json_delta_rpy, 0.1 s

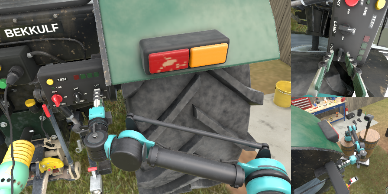R 100 857 1351, 71 71 0, 1 -1 100, 40. Camera -331 288 1838, 64 49 -59, 57 -82 -7

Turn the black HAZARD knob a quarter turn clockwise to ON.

{"arm": {"position": {"x": -11.7, "y": -12.3, "z": 0.0}}}
